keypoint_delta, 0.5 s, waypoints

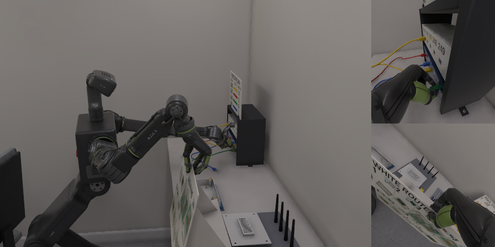R 12 530 1117, -27 96 -5, 94 27 20, 0, tips 15 36 124, 21 49 125, 4 48 124, -12 45 120, -28 48 109. L 255 822 1992, 59 80 12, 10 7 -99, 0, tips 14 -39 123, 15 -61 126, 7 -46 62, -10 -43 55, -22 -42 50. Base. Camera 905, -1 32 95, 100 2 0

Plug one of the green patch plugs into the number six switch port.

R503500500499500500499500500t498526488i498482492m501494496r501496498l500500500 L502502498502498497503499498t506464480i509541476m500500500r500500500l500500500 B500500499
